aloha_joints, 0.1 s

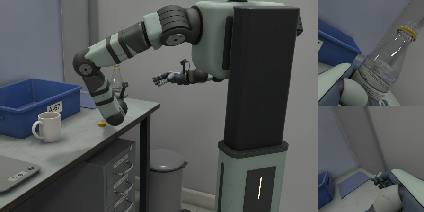R joints 64 26 70 96 -25 28 -34, 517 89 148, 13 93 -35, 99 -14 0, 81, tips 13 -11 103, 17 90 104, 3 90 106, -11 90 102. L joints 48 60 54 99 -77 18 -31, 472 273 117, 70 -71 -9, -71 -70 2, 40, tips 13 -13 105, 17 -69 105, 3 -63 105, -11 -68 102. Torso joints 763. Camera -1023 677 576, 89 -35 -31, -36 -93 2
[0.837, 1.040, 0.944, 1.722, -1.343, 0.311, -0.534, 0.50, 0.013, -0.013, 0.105, 0.017, -0.069, 0.105, 0.003, -0.063, 0.105, -0.011, -0.068, 0.102, 1.121, 0.459, 1.214, 1.680, -0.443, 0.493, -0.597, 1.00, 0.013, -0.011, 0.103, 0.017, 0.090, 0.104, 0.003, 0.090, 0.106, -0.011, 0.090, 0.102, 0.763]

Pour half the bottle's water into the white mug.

[0.649, 1.107, 1.086, 1.797, -1.452, 0.337, -0.634, 0.32, 0.014, -0.036, 0.102, 0.017, -0.056, 0.105, 0.004, -0.050, 0.100, -0.011, -0.059, 0.101, 1.122, 0.459, 1.215, 1.678, -0.441, 0.491, -0.594, 1.00, 0.013, -0.010, 0.104, 0.017, 0.089, 0.104, 0.004, 0.089, 0.105, -0.010, 0.089, 0.102, 0.763]
